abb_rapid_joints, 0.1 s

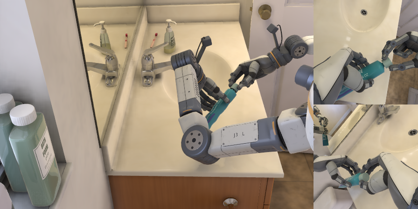R joints 61 62 -71 120 72 -34 96, 440 -40 187, -7 90 -43, 94 -9 -34, 17, tips 15 30 124, 24 60 125, 5 63 124, -10 43 56, -22 42 51. L joints 57 26 -41 85 79 -94 50, 442 25 160, -60 -48 -64, -79 25 56, 35, tips 15 -21 124, 22 -70 126, 4 -72 126, -13 -73 121, -28 -69 109. Torso joints 569. Camera -193 802 820, 65 -52 -56, -65 -76 -5
T_ROB_R: MoveAbsJ [61.3,62.5,-70.7,120.2,71.9,-34.0,95.6], vmax, fine, tool0;
T_ROB_R: g_MoveTo 16.7;
T_ROB_R: Set_thumb [15.0,29.6,123.9];
T_ROB_R: Set_index [24.2,59.6,125.2];
T_ROB_R: Set_middle [5.4,63.1,124.4];
T_ROB_R: Set_ring [-10.1,43.4,55.7];
T_ROB_R: Set_little [-22.0,41.9,50.8];
T_ROB_L: MoveAbsJ [56.8,25.8,-41.0,85.2,79.3,-94.3,50.4], vmax, fine, tool0;
T_ROB_L: g_MoveTo 35.4;
T_ROB_L: Set_thumb [15.0,-20.8,124.2];
T_ROB_L: Set_index [21.8,-70.3,125.5];
T_ROB_L: Set_middle [3.9,-72.2,125.5];
T_ROB_L: Set_ring [-12.5,-72.8,121.3];
T_ROB_L: Set_little [-27.8,-69.0,108.8];
Set_torso [568.7];

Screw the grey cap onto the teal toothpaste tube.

T_ROB_R: MoveAbsJ [67.0,57.0,-69.3,117.3,78.4,-52.8,112.5], vmax, fine, tool0;
T_ROB_R: g_MoveTo 1.7;
T_ROB_R: Set_thumb [16.5,42.3,120.6];
T_ROB_R: Set_index [23.3,55.2,124.0];
T_ROB_R: Set_middle [6.1,56.9,122.8];
T_ROB_R: Set_ring [-10.0,43.0,55.7];
T_ROB_R: Set_little [-21.6,41.8,51.0];
T_ROB_L: MoveAbsJ [56.9,25.8,-41.0,85.2,79.4,-94.3,50.4], vmax, fine, tool0;
T_ROB_L: g_MoveTo 20.7;
T_ROB_L: Set_thumb [17.0,-55.8,112.2];
T_ROB_L: Set_index [21.0,-50.3,119.5];
T_ROB_L: Set_middle [4.4,-60.4,121.6];
T_ROB_L: Set_ring [-12.3,-67.2,119.9];
T_ROB_L: Set_little [-28.2,-68.4,108.8];
